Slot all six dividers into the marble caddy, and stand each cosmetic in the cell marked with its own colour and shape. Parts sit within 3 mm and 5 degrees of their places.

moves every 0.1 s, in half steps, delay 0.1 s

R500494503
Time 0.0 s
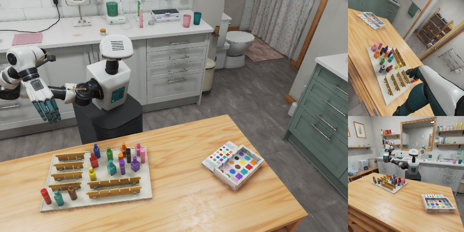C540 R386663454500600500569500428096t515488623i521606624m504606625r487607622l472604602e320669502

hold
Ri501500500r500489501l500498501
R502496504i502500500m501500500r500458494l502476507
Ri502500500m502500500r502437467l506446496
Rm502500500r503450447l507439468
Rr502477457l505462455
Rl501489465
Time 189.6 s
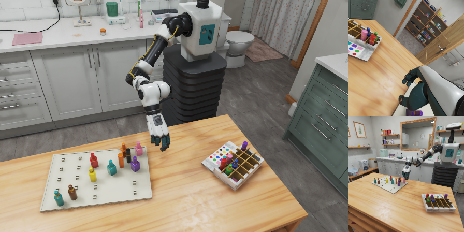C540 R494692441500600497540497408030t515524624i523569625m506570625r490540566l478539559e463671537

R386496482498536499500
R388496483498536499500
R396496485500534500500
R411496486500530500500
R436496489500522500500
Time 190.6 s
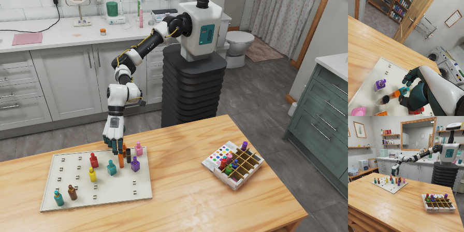C540 R455692434500600496497496400030t515524624i523569625m506570625r490540566l478539559e448657541

hold
hold
R504498501
hold
R503496502
hold
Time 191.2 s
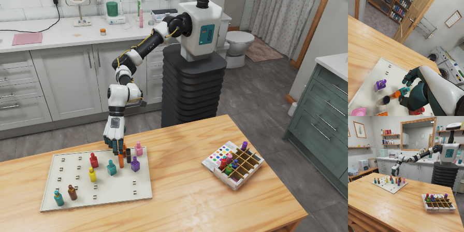C540 R455692434500600496497496400030t515524624i523569625m506570625r490540566l478539559e448657540

hold
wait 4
R499504504
R497516508
R498532509
R501544506
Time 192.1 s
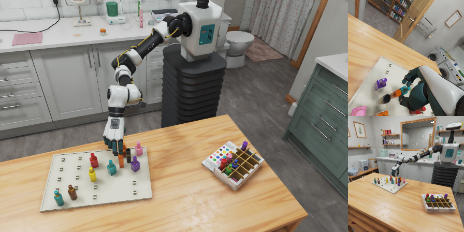C540 R455695435500600496497496400030t515524624i523569625m506570625r490540566l478539559e448657541

R503544502
R502534501
R500522503
R502514504
hold
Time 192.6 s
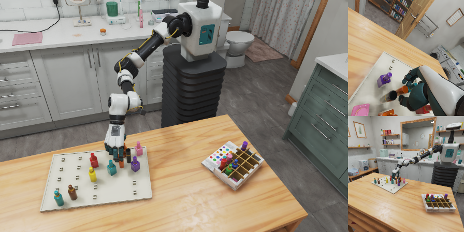C540 R455705435500600496497496400030t515524624i523569625m506570625r490540566l478539559e450663542

hold
R502496501
hold
hold
Rt501507500i498493500m498493500
hold
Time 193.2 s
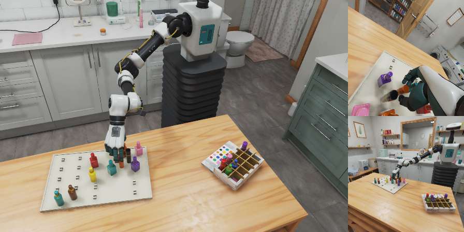C540 R455705435500600496497496400029t515524624i523569625m506569625r490540566l478539559e451663542

hold
Ri499498500
Rt500503500i499498500
Rt500504500i498497500
Rt500505500
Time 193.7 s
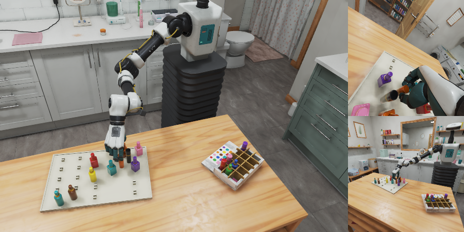C540 R455705435500600496497496400018t516530624i521563626m504563625r490540566l478539559e451663542

Rt500505500i499495499
Rt500506500i501495499m500499501
Rt500506499i502494498m500498501
hold
hold
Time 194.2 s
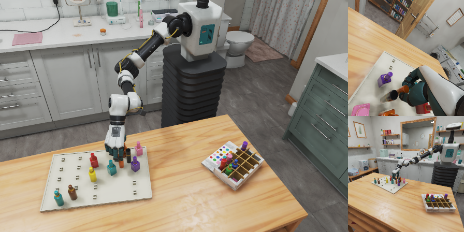C540 R455705435500600496497496400016t515531626i522562626m504562626r490540566l478539559e451663542

R500482503
R502464504500498500500
R503434502500494500500
R510412503500490500500
R529402504500486500500
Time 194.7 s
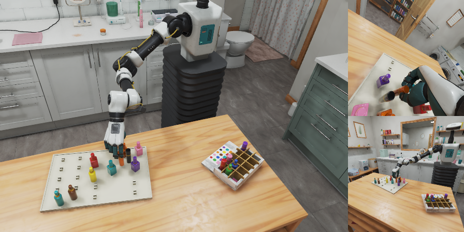C540 R455696435500600496500496400015t515531625i522561625m504562626r490540566l478539559e447656541

R557412507500482500500
R586436509500480500500
R603458509500480500500
R612480511500480500500
R614490511500482500500
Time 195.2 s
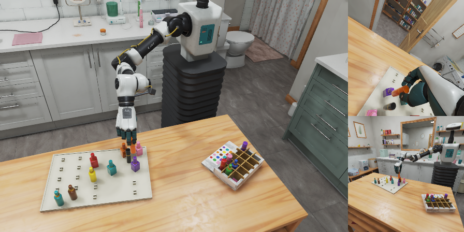C540 R470681437500600496514496401015t515531625i522561625m504562626r490540566l478539559e450656538

R614496511500482500500
R617496510500482500500
R614496511500482500500
R614496511500482500500
R612496511500482500500
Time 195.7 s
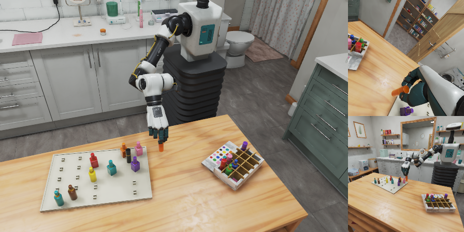C540 R500680439501600496530496405015t515531625i522561625m504562626r490540566l478539559e472672530

R614496511501480498500
R613496512500482500500
R613496512500482500500
R613496512500482500500
R613496512500482500500
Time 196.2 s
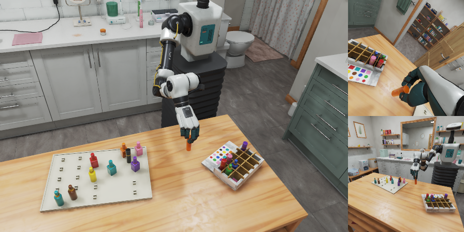C540 R529680441502600497545497411015t515531625i522561625m504562626r490540566l478539559e501678526

R613498512500482500500
R613496512500482500500
R614496511498482499500
R613496512498482499500
R603496512500484500500
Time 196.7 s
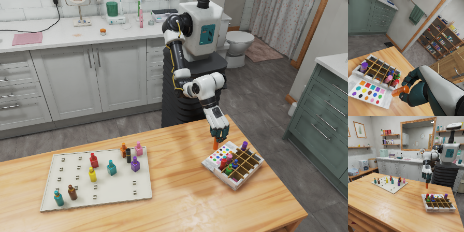C540 R558680443502600497559497420015t515531625i522561625m504562626r490540566l478539559e527676527

R587494510500486500500
R564496508498488499500
R541496506498492499500
R519496504
R508496503
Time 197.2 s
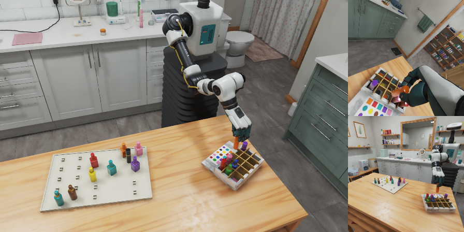C540 R578680445503600497568496427015t515531625i522561625m504562626r490540566l478539559e541671529

hold
hold
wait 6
R499496504
hold
hold
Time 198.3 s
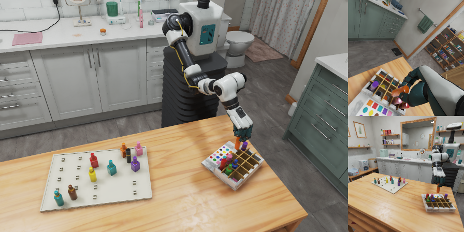C540 R579680445503600497569496427015t515531625i522561625m504562626r490540566l478539559e541671529

R500496503
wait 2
R502508501499500502500
R503522502499500504500
R503542502499500504500
R503552502498500506500
R502552501498500506500
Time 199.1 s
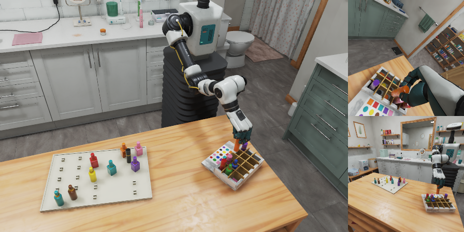C540 R579686445500600497569498427015t515531625i522561625m504562626r490540566l478539559e541673531

R502544504499500504500
R500528503
R500516503499500502500
R500506503
hold
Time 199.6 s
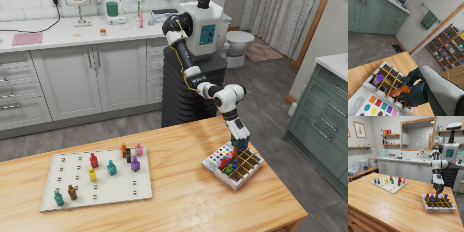C540 R579695445498600497569499427015t515531625i522561625m504562626r490540566l478539559e541676533

hold
hold
R504498501
R504502501
R504508501
R502514501
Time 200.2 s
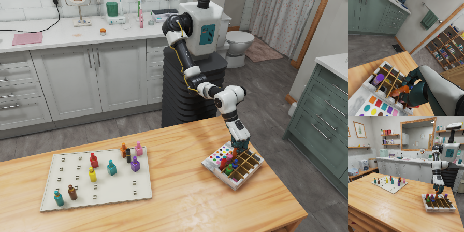C540 R579696444497600496569499427015t515531625i522561625m504562626r490540566l478539559e541676533

R500520503
R500522503
R500522503
R499518504
R499512504
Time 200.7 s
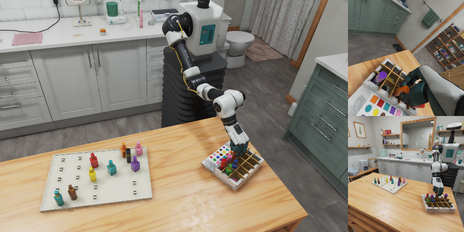C540 R579702444497600496569499427015t515531625i522561625m504562626r490540566l478539559e540677534

R500508503
hold
hold
hold
Rt500500499i499500500m500500499
Rt501500500i500499500m500499500
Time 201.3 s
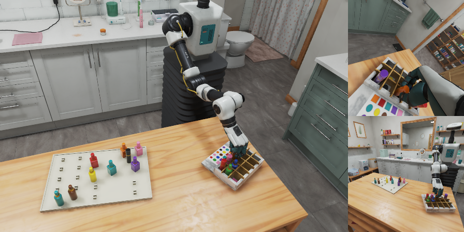C540 R579704445497600496569499427016t515531625i522561625m504562626r490540566l478539559e540678535

Rt500498500i500502500m500502500
R500494503t500496500i500504500m500505500
R500480503500502500500t500491500i500510500m500509500
R498464503500504500500t500494499i501507500m501506499
R475446504500512500500t500497499i501503500m502503499
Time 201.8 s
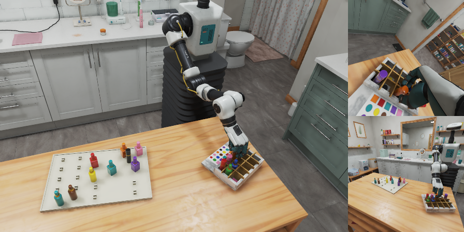C540 R579701444497600496568499426032t515523625i522570626m504570626r490540566l478539559e540677534

R446442502500522500500t500501499m502500499
R413456500498532499500i501499500
R393474500498536499500
R383488500500538500500
R384494498500536500500
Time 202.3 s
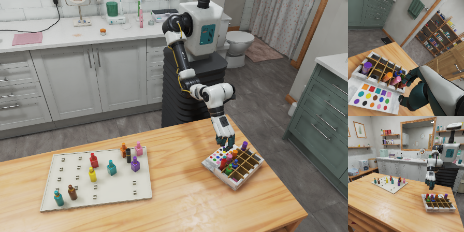C540 R560692444498600496549498413031t515524624i524569626m506570625r490540566l478539559e533681534

R384498498500536500500
R383496500498536499500
R384496501498536499500
R383496500498538499500
R384496498500538500500
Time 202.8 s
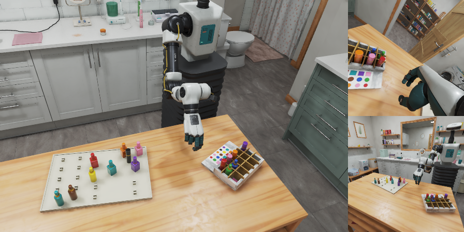C540 R530692443498600496518497402031t515524624i524569626m506570625r490540566l478539559e511686534

R384496498500536500500
R383496500498536499500
R383498500498536499500
R383496500498536499500
R383496500500538500500
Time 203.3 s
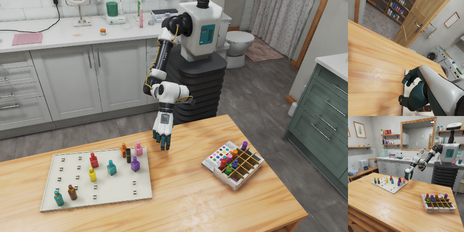C540 R499692442498600497486496401031t515524624i524569626m506570625r490540566l478539559e486684536

R386496499500538500500
R386496499498536499500
R394496498498532499500
R407496501500530500500
R434496501500522500500
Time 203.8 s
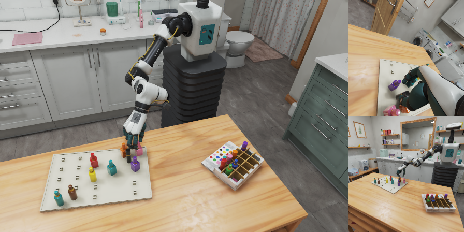C540 R470692442498600497456496410030t515524624i524569626m506570625r490540566l478539559e463674539

R457496501500514500500
R482496501500506500500
R493496502
hold
hold
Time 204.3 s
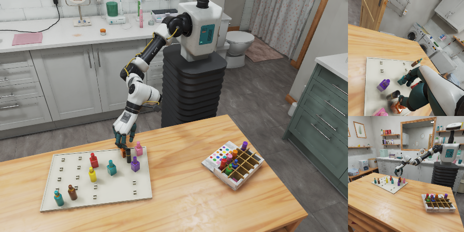C540 R462692442498600497448497415030t515524624i524569626m506570625r490540566l478539559e457669540

hold
hold
hold
R504496501
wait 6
R501506506
R500518507
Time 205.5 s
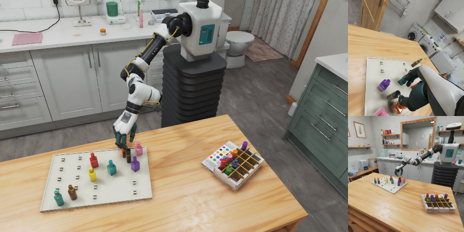C540 R462693442498600497448496415030t515524624i524569626m506570625r490540566l478539559e458669540

R501532506
R502542504
R502544504
R502536504
R502522501
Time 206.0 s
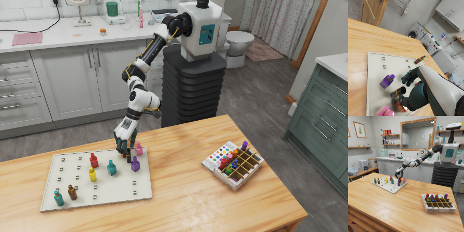C540 R462703442498600497448496415030t515524624i524569626m506570625r490540566l478539559e459673543

R502514501
R502504501
hold
hold
Rt501507500i497493500m498492500
hold
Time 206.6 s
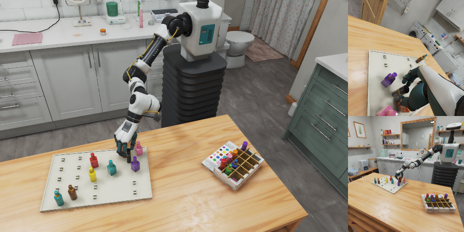C540 R462705442498600497448496415030t515524624i524569626m506570625r490540566l478539559e460674543

hold
hold
Rt500502500i500498499
Rt500504500i500497499
Rt500505500i500496499
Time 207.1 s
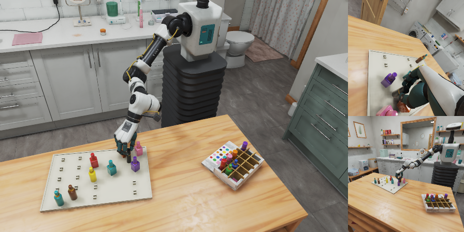C540 R462705442498600497448496415018t516530625i521563625m504562625r490540566l478539559e460674543

Rt500506499
Rt500507499
Rt500507498i500495499
Rm500499500
Rt500506497m500498500
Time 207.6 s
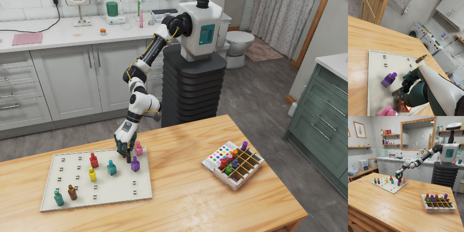C540 R462705442498600497448496415016t515532625i521563626m504563625r490540566l478539559e460674543

hold
R502490501
R503474502500498500500
R505450504499494502500
R509424504500486500500
